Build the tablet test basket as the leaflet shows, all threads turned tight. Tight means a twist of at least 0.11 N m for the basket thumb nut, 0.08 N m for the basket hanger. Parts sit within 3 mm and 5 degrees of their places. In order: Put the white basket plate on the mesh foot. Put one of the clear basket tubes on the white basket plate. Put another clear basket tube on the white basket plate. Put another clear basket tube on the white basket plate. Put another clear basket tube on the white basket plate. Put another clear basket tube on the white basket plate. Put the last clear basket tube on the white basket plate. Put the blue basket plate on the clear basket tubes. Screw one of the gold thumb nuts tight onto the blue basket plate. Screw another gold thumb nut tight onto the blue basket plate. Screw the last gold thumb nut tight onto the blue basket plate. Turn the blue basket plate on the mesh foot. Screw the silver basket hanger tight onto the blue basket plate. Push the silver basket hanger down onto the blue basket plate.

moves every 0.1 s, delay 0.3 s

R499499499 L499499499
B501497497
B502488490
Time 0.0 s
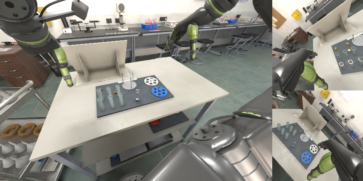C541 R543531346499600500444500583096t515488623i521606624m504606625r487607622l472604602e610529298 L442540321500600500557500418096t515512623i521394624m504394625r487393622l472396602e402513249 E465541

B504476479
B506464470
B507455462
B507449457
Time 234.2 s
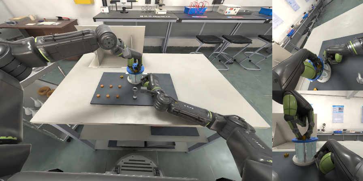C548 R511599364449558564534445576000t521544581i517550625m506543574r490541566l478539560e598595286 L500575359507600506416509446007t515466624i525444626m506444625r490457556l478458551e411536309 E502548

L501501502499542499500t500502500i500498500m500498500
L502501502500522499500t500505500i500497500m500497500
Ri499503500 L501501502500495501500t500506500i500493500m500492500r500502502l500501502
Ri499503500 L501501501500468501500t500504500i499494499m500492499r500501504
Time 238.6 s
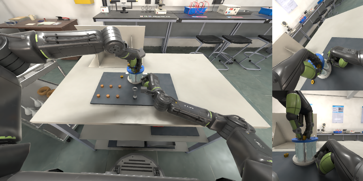C548 R511599365450558564534445576000t521544581i517550625m506543574r490541566l478539560e598595286 L500575359505600508440509421007t515465624i525443626m506443625r490458557l478459551e413530309 E502548

L502500504498542500500t500490497i498506498m500505498r500499500e524546515
Ri499502500 L501501503498548500500t500497499i500501499m500501499r500499500e541535518
L501501502499548499500t500501500i500498500m500498500r500501500
L502501501499531499500t500503500i500497500m500496500r500501500
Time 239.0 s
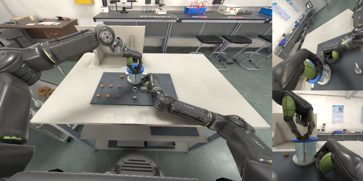C548 R511599364449558564534445576000t521544581i517551625m506543574r490541566l478539560e598595286 L500575360508600504406509466007t515466624i525443626m506443625r490458556l478458551e412544311 E502548

L502501501499506500500t500505500i500493500m500494500r500501501l500500501
L502501501500478501500t500505500i500493500m500494500r500500503l500502504
L501502501500458502500i499496500m501496500r500501504l501503504
L502501501499452500500t499500500r500501507l500501503e462492486
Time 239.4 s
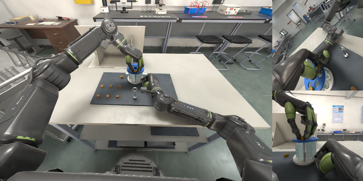C548 R511599364449558564534445576000t521544581i517550625m506543574r490541566l478539560e598595286 L499575360509600498404510525012t515468624i525441626m505441625r490458556l478458551e428553317 E502548

L503500501500454499500t500499500l501502503
L503500501500456500500r500500504l501502503
L503499501499456500500r500500502l501501503e495475496
L502497502499456500500r500500502
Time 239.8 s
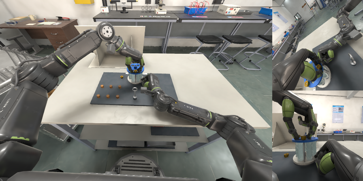C548 R511599364450558564534445576000t521544581i517550625m506543574r490541566l478539560e598595286 L500576359508600502403508477022t515472624i524435626m506435625r490459561l478460555e415552313 E502548

L503498503499455500500
Ri499503500 L504500503500451500500l500499501
Ri499503500 L503501503500447500500e539480511
Ri499503500 L503501503500444500500l500500501
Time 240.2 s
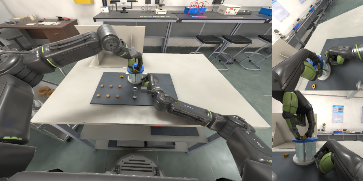C548 R511599365450558564534445576000t521544581i517550625m506543574r490541566l478539560e598595286 L500575359505600507437509423021t515471624i524435626m506435625r490460565l479462558e412542311 E502548

Ri499503500 L503501504499442501500l500500501e560486511
Ri499503500 L504502503498442501500e563475503
Ri499503500 L503503503499442501500e566464494
L502503504500441502500e565480492
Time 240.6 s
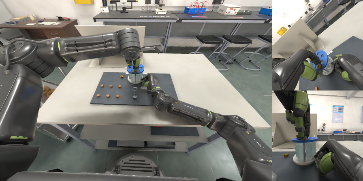C548 R511599365450558564534445576000t521544581i517550625m506543574r490541566l478539560e598595286 L500574359500600509508509401021t515471624i524435626m506435625r490459566l479461559e427535315 E502548

L502503504500446501500t500496500i500506500m500505500e557500494
L501504502499456501500e548501491
L500502502499463501500t500496500i500507499m500505500e544494486
L501500503500469501500t500501500i500503499m500505500e543494484
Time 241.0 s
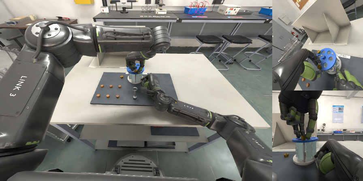C548 R511599365449558564534445576000t521544581i517550625m506543574r490541566l478539560e598595286 L500575360493600506580509441021t515471624i524435626m506435625r490460566l479461560e454525315 E502548

L502500504500481500500i500501499m500505500
L502500504m500505500
Lt503498500m500501500
L502501503500500500500t504493499i499504500m500502499r500500499l500500499
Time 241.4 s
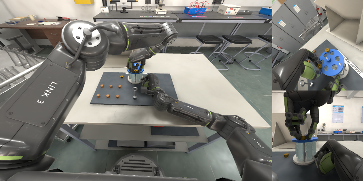C548 R511599365450558564534445576000t521544581i517551625m506543574r490541566l478539560e598595286 L500576360491600500599509495014t512470625i524440626m506441625r490460566l479461560e474525310 E502548

Lt504487497i498506498m499505497r500500497l501500498
Lt502483495i498509497m499508496l501500497
L501502503499503500500t501490497i499506498m499505497r500500497
L501502503499518500500i499506498r500500497l501500497e481488503
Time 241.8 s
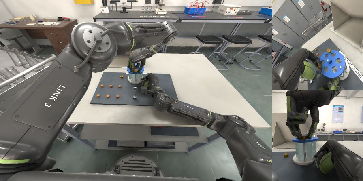C548 R511599365450558564534445576000t521544581i517551625m506543574r490541566l478539560e598595286 L500575360491600500600509501012t514469624i524440625m507443626r490459566l478461559e476525309 E502548

L501501503500533500500m500504498r500500497e462486508
L502501503500543500500t501489497i499506498r500500497l500500498e449494512
L502501504500551499500t500488496i499507498m500505498r500500497l500500498e443496510
Ri500501500 L502500503500556499500t501486495i499508497m500506497l500500498e440492504
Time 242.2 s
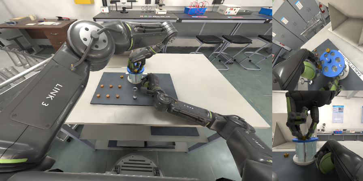C548 R511599365450558564534445576000t521544581i517551625m506543574r490541566l478539560e598595286 L500575360491600501599509490008t515467624i524441625m506445625r490460562l479461556e473523309 E502548

L501500502500558500500t501486495r500499497l500499498
L501500501500557500500i498508497
L501501501499557500500l500499499
Ri499500499 L501501501499556500500r499499499l500499499
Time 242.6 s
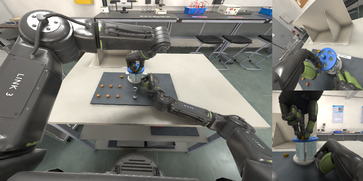C548 R511599365450558564534445576000t521544581i517552626m506543574r490541566l478539560e598595286 L500575360494600507568509427008t515466624i524442625m506444625r491460559l479461553e450520313 E502548

L501500501500553499500t500489497i498507498m500505498
L501500502500549499500t500492498i499506498m500504498r499499499l500499499
L501500502500545499500t499490497i499507498m500505498r500499499e472518493
Ri500500499 L500500503500541500500t500489496i499508497m500506497
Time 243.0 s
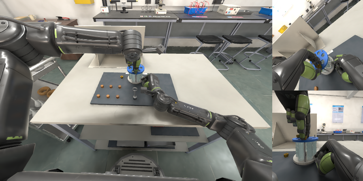C548 R511599364450558564534445576000t521544581i517552626m506543574r490541566l478539560e598595286 L500576360500600509491508401008t515466623i524442625m506445625r490459557l479460552e424523311 E502548

L501501503500539500500t500487496
L501500504500539500500i498509496m500507496r500499500e498530506
L501500504500539500500e509542512
L501500503500541500500t499492497i498506498m500504498e521547515
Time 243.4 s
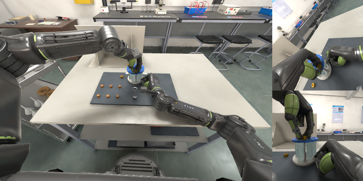C548 R512599364450558564534445576000t521544581i517550625m506543574r490541566l478539560e598595286 L500575360506600507431509428008t515466624i525441626m506444625r490458556l478459551e412531309 E502548

L500501503499546500500t500497499i499502500m500501500e536537516
L501501503499550500500t500501500i500499500m500499500r500501500
L503501503500535500500t500504500i500498500m500497500
Ri499503500 L502501503500512500500t500505500i500496500m500496500
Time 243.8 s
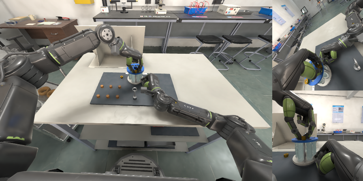C548 R511599364450558564534445576000t521544581i517550625m506543574r490541566l478539560e598595286 L500575360508600502403509478008t515466624i524441625m507444625r490457556l478459551e415548313 E502548

Ri499504500 L501502504500483501500t500503500m500497500
L502502504500460501500t500499500
Ri499505501 L502501503500452501500t500499500m500496499r500501502l500501501
L503500502500454500500m500496500l501502505
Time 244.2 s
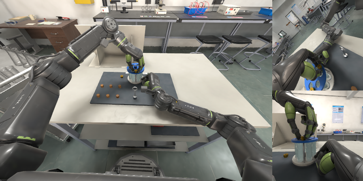C548 R512598365450558564534445576000t521544581i517548625m506543574r490541566l478539560e599595287 L500574360509600498404510525015t515469624i524438626m506440626r490458556l478459551e429551318 E502548

L503500502500455500500t500501501r500501506l500501504
Ri499505501 L504499502499456499500i499500500r500501504l500501503e490474494
L504498503499457499500l500500502e498472497
Ri498505501 L502498503500455500500r500500502
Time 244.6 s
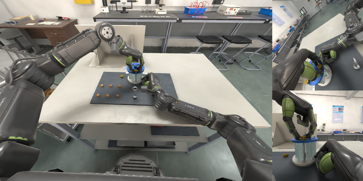C548 R512598365450558564534445576000t521544581i517549625m506543574r490541566l478539560e599595287 L500575360507600504407508465018t515469624i525436626m506436625r490459558l478460552e415550313 E502548

L502500502500451500500r500500502l501500502
Ri499505501 L503500502499448500500r500500502
L503500503499444500500t500499499r500500502l500500502e548482512
L503501504499442501500r500500502l500500502
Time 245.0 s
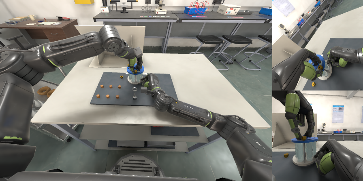C548 R511599364449558564534446577000t521544581i517550625m506543574r490541566l478539560e598595286 L500575360505600508447509415020t515471625i524436626m506435625r490460562l478460556e414541312 E502548

L504502503499441502500e564477505
L503503503499442502500e567466496
L502502504500441502500r500500501e565474491
Ri498506501 L501503503500444501500t500496501i500506500m500505500e559498494
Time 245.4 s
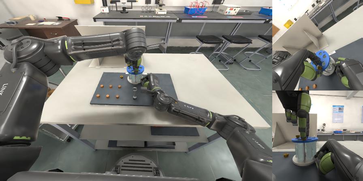C548 R511599364449558564534445576000t521544581i517550625m506543574r490541566l478539560e598595286 L500574360499600509524509403021t514472624i524436626m506435625r490460565l478461558e432534316 E502548

L501504502499455501500t500501501e549501492
L501504502499463501500t500502500i500507499m500506499e544495487
L501502503499467501500i500507500m500506500e544495483
L502501504500478500500i500506500m500501500e532500488
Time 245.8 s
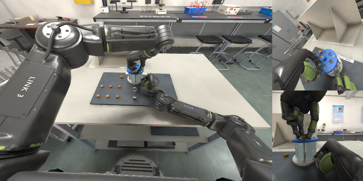C548 R511599364449558564534445576000t521544581i517550625m506543574r490541566l478539560e598595286 L500575360492600505589509454018t515470624i524437626m506436626r490460566l478461559e459526314 E502548

L502501504500491500500i500506500e515501494
L502502503500498500500t501495499i499502498m499504498
Ri499504500 Lt501488497i499504497m499507497r500500498l500500498
Lt502482495i498506496m499510496r500500497l501500497
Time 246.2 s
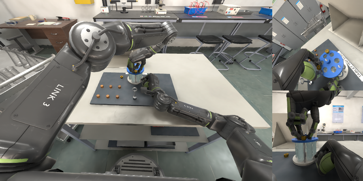C548 R511599364449558564534445576000t521544581i517551625m506543574r490541566l478539560e598595286 L500575360491600500600509499013t514472624i524445626m507441626r490460566l478461559e476525309 E502548

Li498507497
Lt501486496r500500497l501499498
Ri499503500 L501501502499505500500r500500497l500500498
Ri499503500 L501501501499519500500t500487496l500500498e476488505
